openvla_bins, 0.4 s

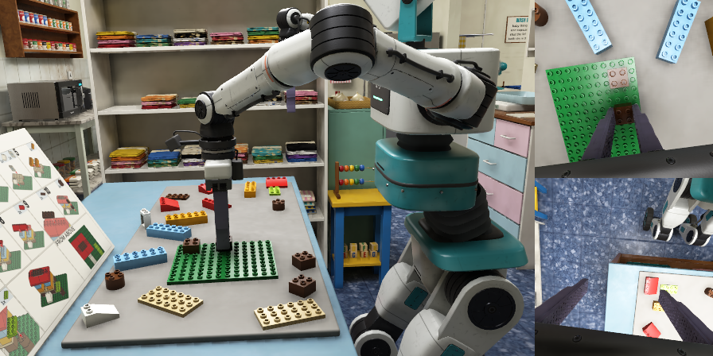R 73 -225 1442, 3 97 25, -3 25 -97, 128. L -87 121 914, 3 97 25, -7 -24 97, 31. Base. Camera 1222, -3 -97 -25

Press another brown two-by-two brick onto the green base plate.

128 128 128 128 128 128 255 128 135 130 128 128 128 42 128 128 128
